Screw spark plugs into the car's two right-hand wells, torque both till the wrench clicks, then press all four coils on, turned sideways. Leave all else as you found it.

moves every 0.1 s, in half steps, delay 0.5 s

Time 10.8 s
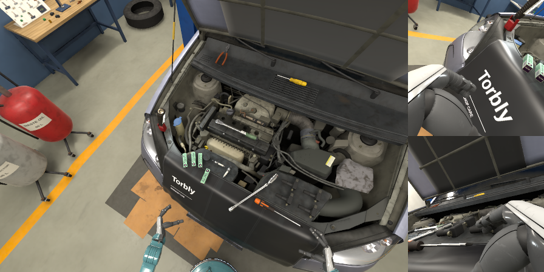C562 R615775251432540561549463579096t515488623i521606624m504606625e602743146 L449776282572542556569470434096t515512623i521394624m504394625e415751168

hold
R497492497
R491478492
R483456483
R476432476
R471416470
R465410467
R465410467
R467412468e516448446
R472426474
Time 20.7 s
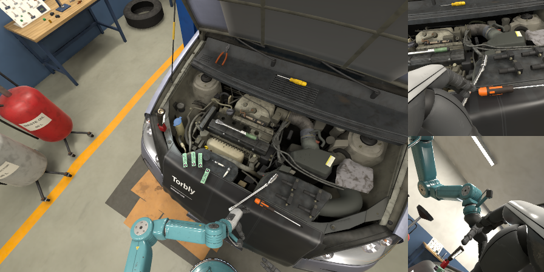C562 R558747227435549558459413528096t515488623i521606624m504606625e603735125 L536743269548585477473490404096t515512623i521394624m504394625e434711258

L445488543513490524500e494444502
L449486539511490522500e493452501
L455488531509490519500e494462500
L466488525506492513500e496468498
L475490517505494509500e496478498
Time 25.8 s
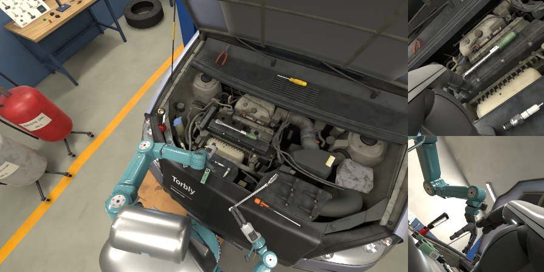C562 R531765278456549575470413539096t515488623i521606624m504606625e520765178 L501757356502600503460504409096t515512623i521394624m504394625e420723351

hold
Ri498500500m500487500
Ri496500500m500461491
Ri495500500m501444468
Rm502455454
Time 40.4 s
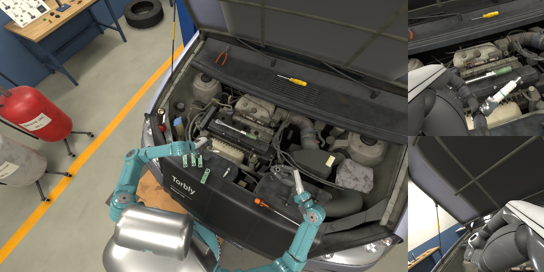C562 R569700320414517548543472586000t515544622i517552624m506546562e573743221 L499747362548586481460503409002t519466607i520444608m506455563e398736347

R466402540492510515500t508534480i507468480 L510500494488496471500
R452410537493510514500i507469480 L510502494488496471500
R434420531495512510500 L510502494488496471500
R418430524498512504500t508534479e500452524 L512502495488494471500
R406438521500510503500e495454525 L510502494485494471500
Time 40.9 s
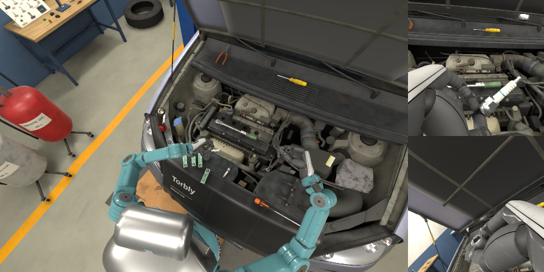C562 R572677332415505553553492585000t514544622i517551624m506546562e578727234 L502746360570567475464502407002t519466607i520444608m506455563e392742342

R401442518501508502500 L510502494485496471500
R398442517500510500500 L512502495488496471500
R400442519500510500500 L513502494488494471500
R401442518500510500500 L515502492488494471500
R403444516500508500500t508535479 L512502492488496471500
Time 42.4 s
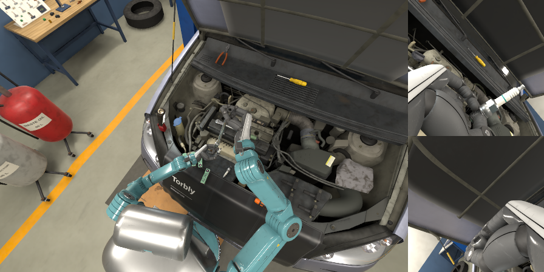C562 R515632349429500571571500571000t515544622i517552624m506546562e564689265 L511745356596498474474494404001t519466607i520444608m506455563e396766317

Rt508535479 L504480502508504506500
L507464505516506510500
L508458509519508513500
L507462508516508512500e496460556
L502472506514504509500e496468541
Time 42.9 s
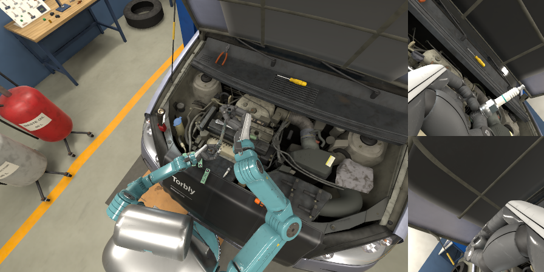C562 R515632349429501571571500571000t515544623i517552624m506546562e564689266 L512745356596499474474494404001t519466607i520444608m506455563e396766317

L500486503507502505500
L500494500
hold
Rt509535479
hold
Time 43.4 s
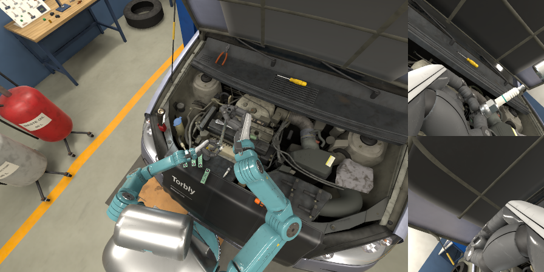C562 R515632349429501571571500571000t515544623i517552624m506546562e564689266 L513737357594512469468504405001t519466607i520444608m506455563e395759327

L500500500
hold
L503500500502502493500
L503498500504506486500
L504496502504510478500
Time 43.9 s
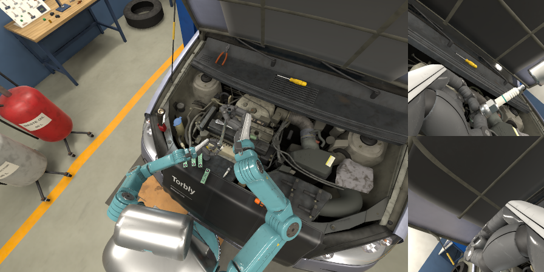C562 R515632349429501571571500571000t516544623i517552624m506546562e564689266 L513735357594513469468506406001t519466607i520444608m506455563e395757330

L505492503506510471500
L505496503506508473500
L504496502505506482500
hold
L500498500500502497500
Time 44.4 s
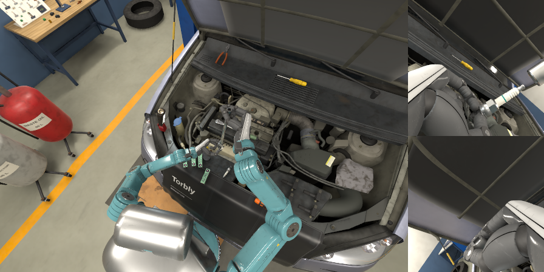C562 R515632349429501571571500571000t516544623i517552624m506546562e564689266 L514735357594507466465510407001t519466607i520444608m506455563e395757330

L499500498
hold
hold
hold
L499496498
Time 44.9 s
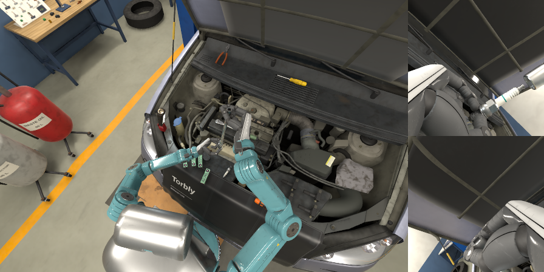C562 R515632349429501571571500571000t516544623i517552624m506546562e564689266 L515733358592494461463520409001t519466607i520444608m506455563e395754333

L497492500500498503500
L496488498
Rt507535479 L497484497500498503500
L500480494
L502474493
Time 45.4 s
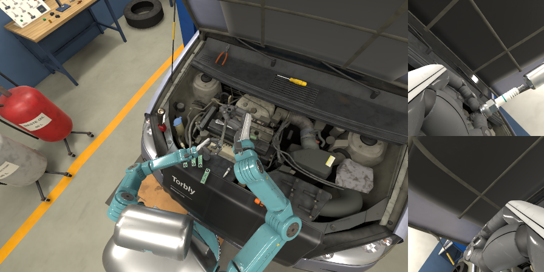C562 R515632349429501571571500571000t516544623i517552624m506546562e564689266 L515733358592493460462520409001t519466607i520444608m506455563e395754333

L503474492
L503478492497500500500
L505482490496500498500
L508486488493500498500
L510492484489500496500
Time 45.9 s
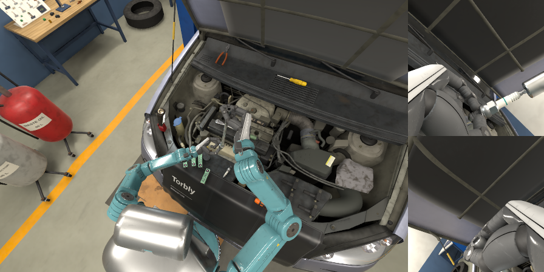C562 R515631349429501571571500571000t516544623i517552624m506546562e564688266 L514730357592495462463519409002t518466607i520444608m506455563e394755332

R500498500501500502500 L511496482486498496500
L513498481485498495500
L513498481486498493500
L513498481486498493500
L511496479485498495500
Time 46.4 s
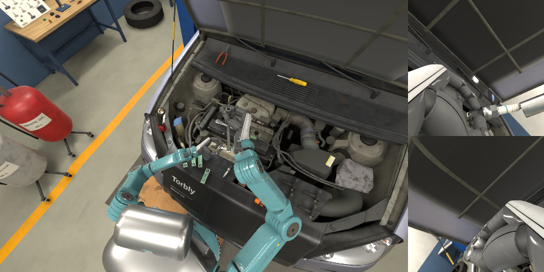C562 R515632349429501571571500571000t516543623i517552624m506546562e564688266 L516725354592493462463516408002t518467607i520444609m506455563e397757331

L510494481485500495500
L510494484488500495500
L509490489490498495500
L506488492
R500504500 L502484496
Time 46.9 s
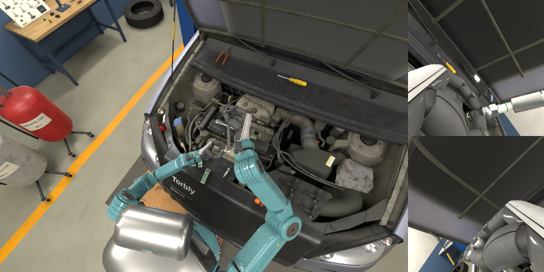C562 R515631349429500571571500571000t516543623i517552624m506546562e564689266 L519725350592483465465505406002t517466607i520444609m506455563e404765322

L500484497
L500486500
L502488499
hold
L500492500t507493497i501508494
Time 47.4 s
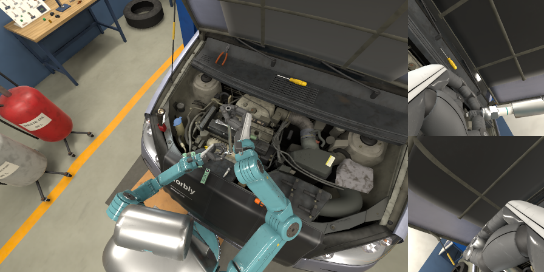C562 R515631349429501571571500571000t517543623i517552624m506546561e564688266 L521723347592477467466498406002t516466607i520444609m506455563e410769315

hold
L500496500497500500500
hold
Rt504535479
hold
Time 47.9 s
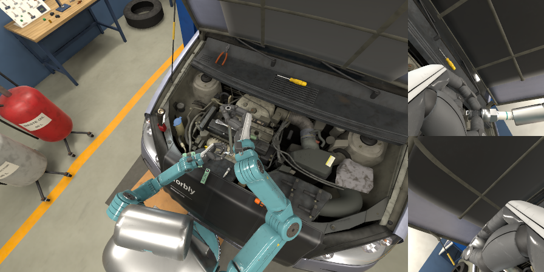C562 R515631348429501571571500571000t518543623i517552624m506546561e564688266 L521721347592477467466499406002t514466607i520443609m506455563e411769315

hold
L502500499
L502502499
L503506497
L504506499
L504508499
L502508499
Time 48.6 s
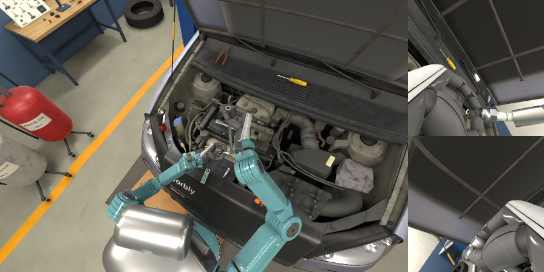C562 R515631348429500571571500571000t518543623i517552624m506546561e564688266 L521721347591476467466498406002t514466606i520443609m506455563e411769315

L502510499
L502508499
hold
L502502499
hold
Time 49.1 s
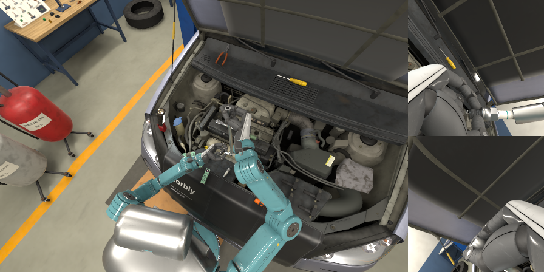C562 R515632349429501571571500571000t517543623i517552624m506546561e564689266 L521723346591476467466498406002t516466606i520443609m506455563e411769314

L500500500
hold
hold
Rt505535479
hold
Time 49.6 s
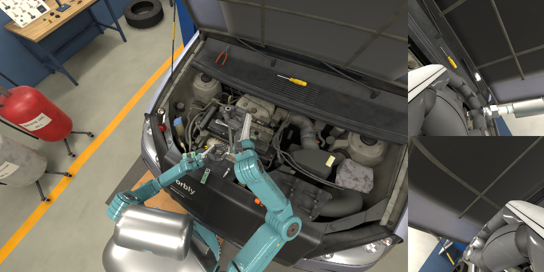C562 R515632349429500571571500571000t517543623i517552624m506546561e564689266 L522724346592477467466498406002t518466606i520443608m506455563e411769314

hold
L503502497
L506504498
L507506496
L507506496
L506506495
L506506495
hold
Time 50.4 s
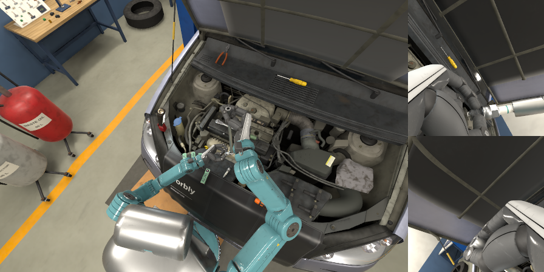C562 R515632349429500571571500571000t517543623i517552624m506546561e564689266 L522724346592477467466498406002t518466606i520443608m506455563e411770313

hold
hold
hold
hold
hold
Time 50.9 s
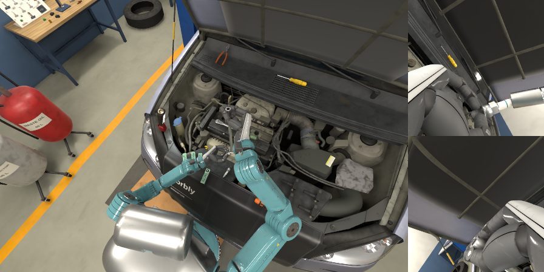C562 R515632349429500571571500571000t516543623i517552624m506546561e564689266 L523726345592476467466498406002t520466607i520443608m506455563e412770312

hold
Rt505529484i506473485
Rt504523489i504479490
Rt503517493i503485494
Rt502514495i502487495
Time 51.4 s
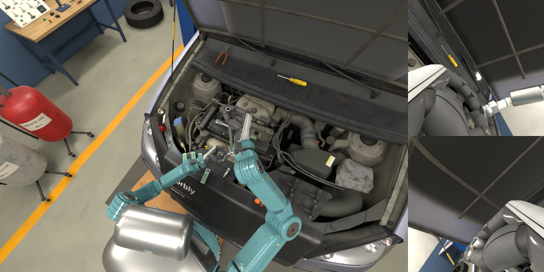C562 R515632349429500571571500571000t516543623i517552624m506546561e564689266 L524726345592477467466497406001t520466607i520444607m506455563e412770312

Rt502512495i500489495
Rt502510496i499490495
Ri501492497 Lt501494497i500507497
Rt503509497i501493498
hold
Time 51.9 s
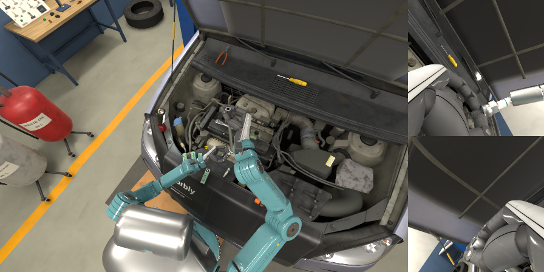C562 R515632349429500571571500571000t516543623i518553625m506546562e564689266 L524726345592477467466497406001t520466607i520444607m506455563e412770312

Rt502507498i501493498
hold
L499500498
L494502500
Ri501494498 L492502499
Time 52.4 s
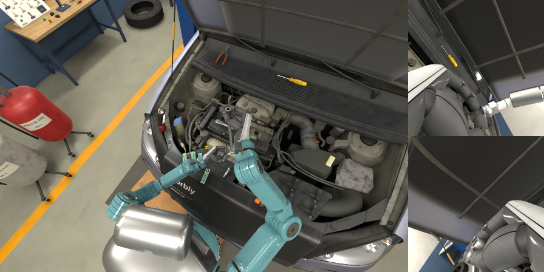C562 R515632349429500571571500571000t516543623i516553625m506546562e564689266 L524726345592477467466497406001t519466607i519445608m506455563e412770312

L492502499
L493502498
L493502498
hold
hold
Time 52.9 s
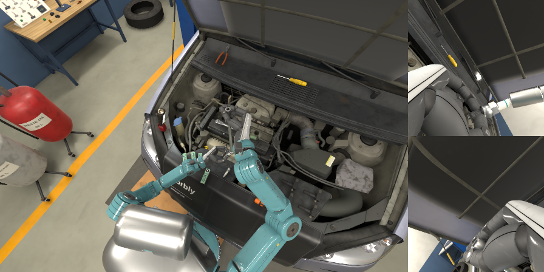C562 R515632349429500571571500571000t516542623i516554625m506546562e564689266 L523726345592477467466498406001t519466607i519445608m506455563e412770312

hold
hold
hold
hold
hold
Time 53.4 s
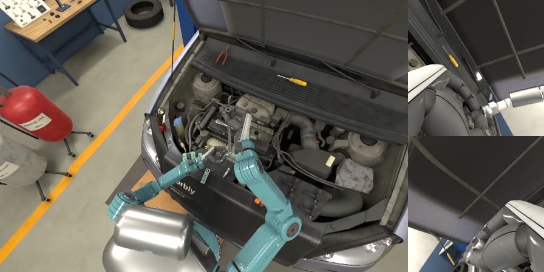C562 R515632349429500571571500571000t516542623i516554625m506546562e564689266 L521727345592477467466497406001t519466607i519444608m506455563e410770311

Rt504516493i503484493m500499502
Rt505529485i506472484
Rt507536479i508466478
Rt506535479m500500501
hold
Rm500501500
L500500497
L502498490t500493497
Rm500499500 L507496483
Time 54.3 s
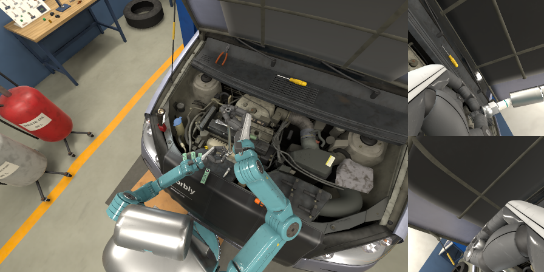C562 R515632349429500571571500571000t516544623i517552624m507545563e564689266 L521727345592477467466497406002t520466607i519444608m506455563e410770311

L508496479
Rt507535479 L508498479
L508498479
L509496476
L509496476
L508496479
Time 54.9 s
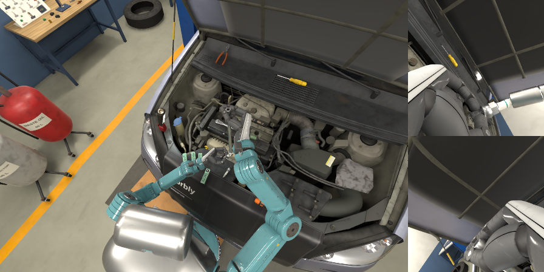C562 R515632349429500571571500571000t516544623i517552624m507546562e564689266 L522726342592477467466497406002t519467607i519444608m506455563e411771310

L508496479
L508496479
L507498486
hold
hold
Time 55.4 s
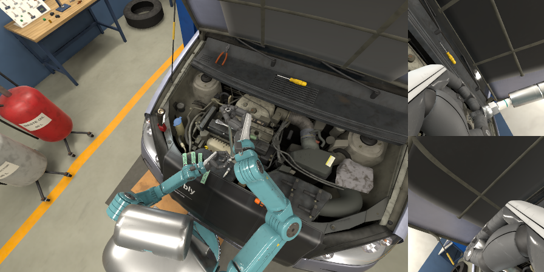C562 R515632349429501571571500571000t516544623i517552624m507545562e564689266 L524726337592477468466497406002t519467607i519444608m506455563e414773304

hold
hold
R499492498 L498494504503506497500
R500486500 L496488511506512495500
R498484501 L495486515508514493500
R498486501e499488498 L495486515508514493500
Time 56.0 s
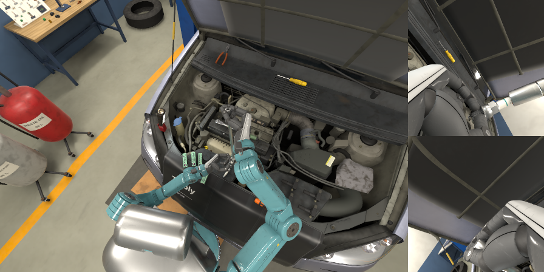C562 R515632349429501571571500571000t516544623i517552624m507546561e564689266 L526726334592477468466497406002t519467607i519444608m506455563e417774301

R499484498e500486497 L495484512506514492500e474466571
R502484499501500502500 L495484512506514492500e473458569
R499484498 L496484514506514492500e476450569
R498488501 L496486514506512492500e478448569
R501486502 L496484514505512493500
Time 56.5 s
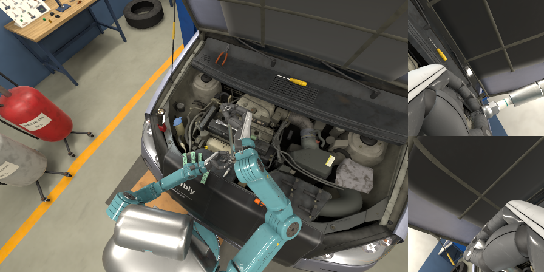C562 R515629349429501571571500571000t516544623i517552624m507546561e563687266 L525723335588475459459502409002t519467607i519444608m506455563e413771310

R500484500 L496484514506514495500
R499484498 L496484514508514493500e487432562
R500486500 L495484515506514492500e491432556
R502486499 L496484514505512493500e497436548
R502484499 L496484514505512493500e503442540
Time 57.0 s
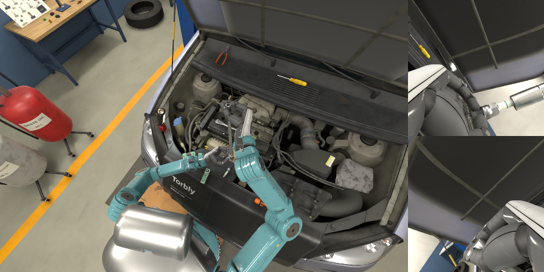C562 R515626349429500571571500571000t516544623i517552624m507545561e563684266 L524720339580471448449511415002t519467607i519444608m506455563e406760328

R499484498 L496484514506512492500
R499484498 L495488512508512493500
L498492507505508496500t500493496
Rt506535479
R500498500
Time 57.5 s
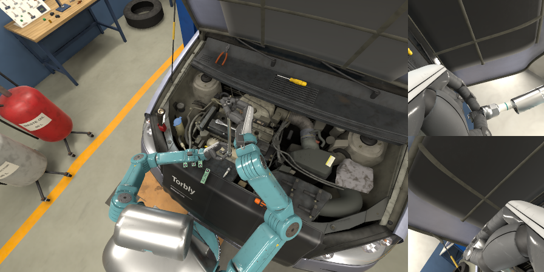C562 R515622349429500571571501571000t517544623i517552624m507545562e561681266 L522716342571469437440518422002t519467607i519444608m506455563e404743343

hold
hold
hold
hold
hold
L499496498
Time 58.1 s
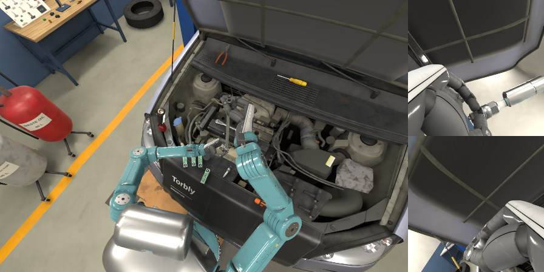C562 R515619349429500571571500571000t516544623i517552624m507545562e561679266 L521713344565468431435524428002t519467607i519444608m506455563e405735349

L500492497
L500494497
hold
hold
Ri508466478
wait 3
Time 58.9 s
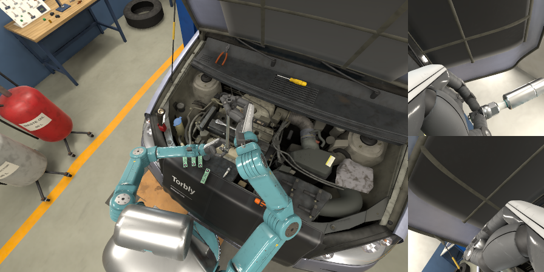C562 R515619349429500571571500571000t516544623i517552624m507545562e560679266 L521712343565468431435524427002t518466607i519444608m506455563e405735349

L499496498
L499492498
hold
hold
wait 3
L500494497
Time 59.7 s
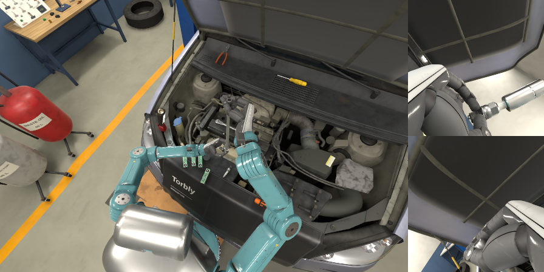C562 R515619349429500571571500571000t516544623i517552624m507545562e560679266 L521711343565468431435524427002t518466607i519444608m506455563e405735349

L500492497
hold
L499496498
hold
hold
hold
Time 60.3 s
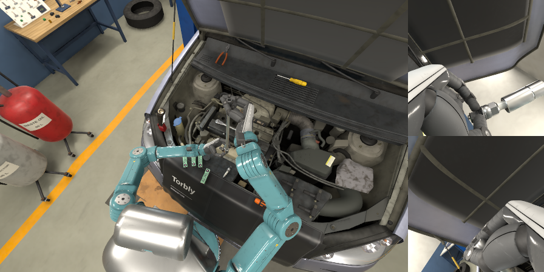C562 R515619349429500571571500571000t516544623i517552624m507545562e560679266 L521711343565468431435524427002t518466607i519444608m506455563e405735349

R500496500 L501496502498502494500
R500492500 L503494503494504490500
R499490498 L505492503494506487500
R499490498 L505492503494504487500
R500490500 L504490502494504487500
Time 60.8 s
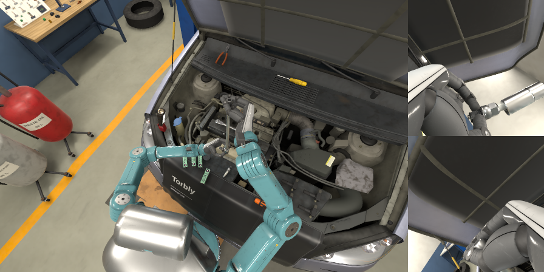C562 R515619349429500571571500571000t516544623i517552624m507545562e560679266 L521710343565468431435524427002t518466607i519444609m506455563e405734349

R500490500 L504492502492504488500
R500490500 L504492502494504487500
R500490500 L504490502494504487500
R500488500 L504490502494504487500
R499490498 L504490502494504487500
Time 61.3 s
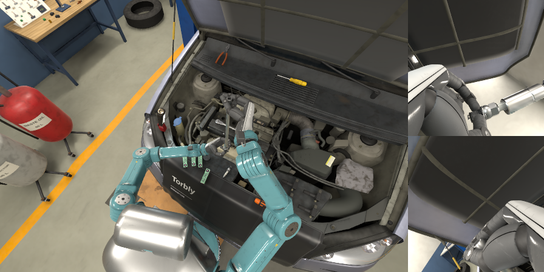C562 R515617349429500571571500571000t516544623i517552624m507545562e560677266 L522708344559459431436527429002t518466607i519444608m506455563e408736348

R499494498
L500498500497500497500
L500498500
hold
hold
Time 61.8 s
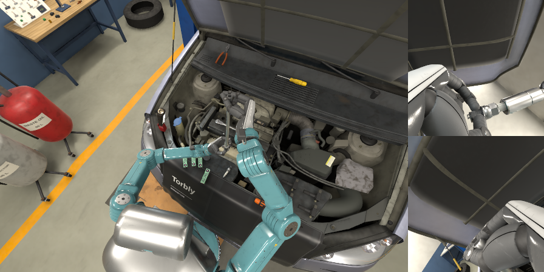C562 R515615349429500571571500571000t516544623i517552624m507545562e559676266 L523706344551448431436531429002t518466607i519444608m506455563e414738347

hold
L499496498t501491495i502510493
L499492498t501490495
L499490498i501511493
Rt505535479 L499490496
hold
